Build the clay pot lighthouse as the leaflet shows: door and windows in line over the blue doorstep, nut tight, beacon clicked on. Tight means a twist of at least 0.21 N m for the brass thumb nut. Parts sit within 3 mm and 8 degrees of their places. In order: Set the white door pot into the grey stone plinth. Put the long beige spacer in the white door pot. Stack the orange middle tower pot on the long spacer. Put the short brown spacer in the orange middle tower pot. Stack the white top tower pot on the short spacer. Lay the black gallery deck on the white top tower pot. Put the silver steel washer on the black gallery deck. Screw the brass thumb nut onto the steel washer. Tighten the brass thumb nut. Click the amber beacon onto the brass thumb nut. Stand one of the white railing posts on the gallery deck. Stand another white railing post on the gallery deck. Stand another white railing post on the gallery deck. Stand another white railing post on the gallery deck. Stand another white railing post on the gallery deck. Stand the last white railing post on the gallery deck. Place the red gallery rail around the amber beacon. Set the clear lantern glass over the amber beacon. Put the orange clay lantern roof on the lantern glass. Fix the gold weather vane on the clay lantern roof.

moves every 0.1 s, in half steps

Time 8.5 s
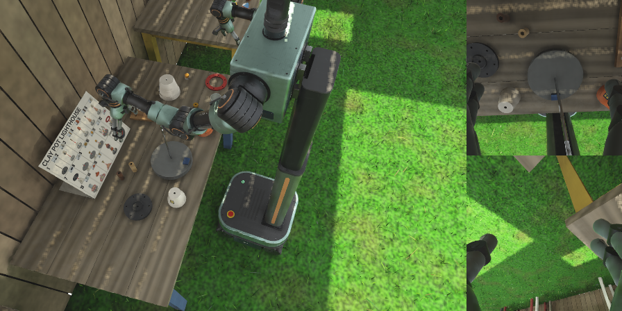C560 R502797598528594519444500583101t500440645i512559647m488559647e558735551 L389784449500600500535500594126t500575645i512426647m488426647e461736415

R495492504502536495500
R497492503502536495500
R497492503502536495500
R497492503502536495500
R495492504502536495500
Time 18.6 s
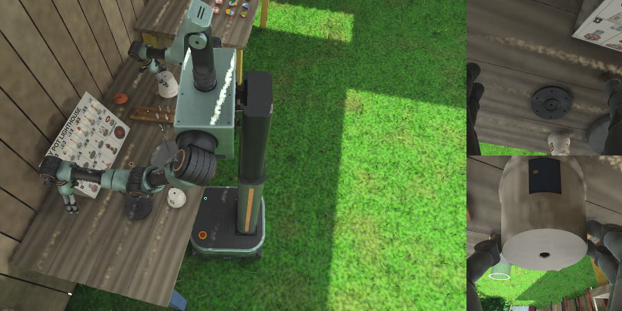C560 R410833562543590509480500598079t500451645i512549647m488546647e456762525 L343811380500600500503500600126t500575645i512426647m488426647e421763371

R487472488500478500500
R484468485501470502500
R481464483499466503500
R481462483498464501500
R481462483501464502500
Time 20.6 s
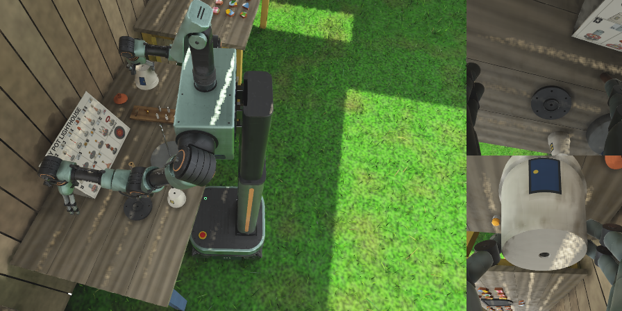C560 R388800548501592539400500503079t500451645i512549647m488546647e466762529 L343811380500600500503500600126t500575645i512426647m488426647e421763371

R486464484500464500500
R486462484498464501500
R486462484498464501500
R486462484500464500500
R485460482500464500500
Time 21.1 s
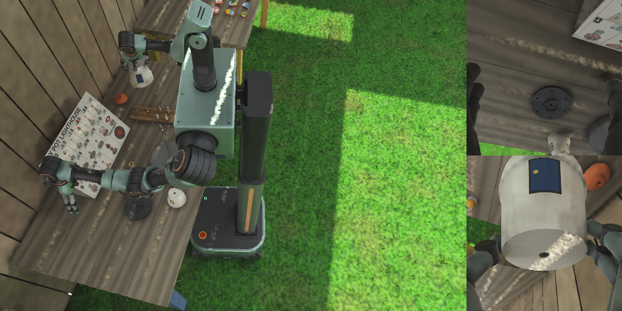C560 R384792545490592537404500472079t500451645i512549647m488546647e467759533 L343811380500600500503500600126t500575645i512426647m488426647e421763371

R485460482500464500500
R485460482498462501500
R485460482498464501500
R487458481500464500500
R484458480500464500500
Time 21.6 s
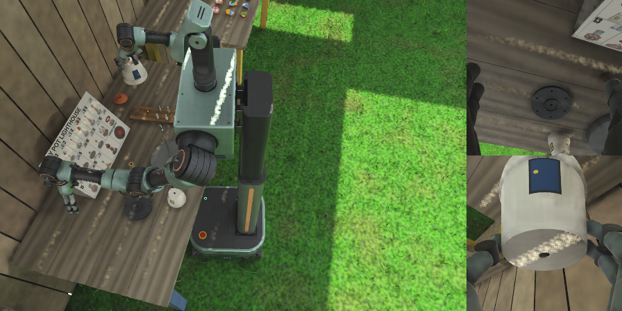C560 R379783541478593530419500441079t500451645i512548647m488546647e466753537 L343811380500600500503500600126t500575645i512426647m488426647e421763371

R484456480500464500500
R484456480500464500500
R484456480500464500500
R484454480500464500500
R482452479500462500500
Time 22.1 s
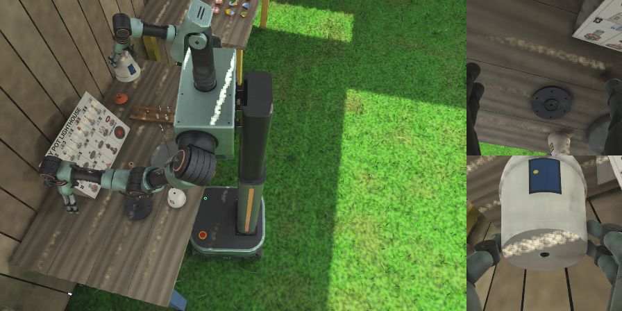C560 R373771535469593520447500415079t500451645i512548647m488546647e463749540 L343811380500600500503500600126t500575645i512426647m488426647e421763371

R482452479500464500500
R481450477500464500500
R481450477500464500500
R482450474500464500500
R483452476499468503500
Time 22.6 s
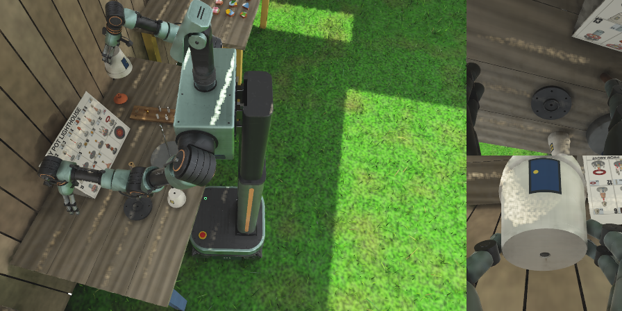C560 R366759529464593508478500402079t500451645i512549647m488546647e454747538 L343811380500600500503500600126t500575645i512426647m488426647e421763371

R484454480499472503500
R488462483500478500500
R493472486502484499500
R497482491502490499500
R501488496
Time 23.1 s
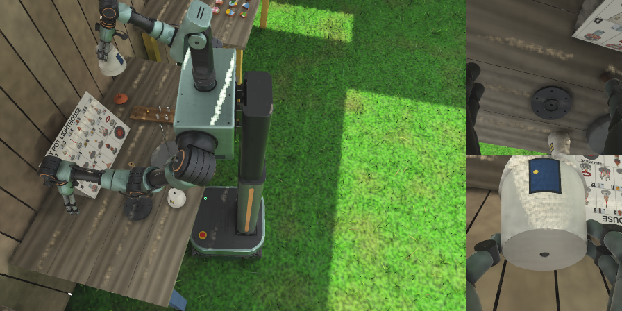C560 R363752526463593502494500400079t500451645i512548647m488546647e446747535 L343811380500600500503500600126t500575645i512426647m488426647e421763371

hold
hold
hold
B499502500
B496508498
B492517494
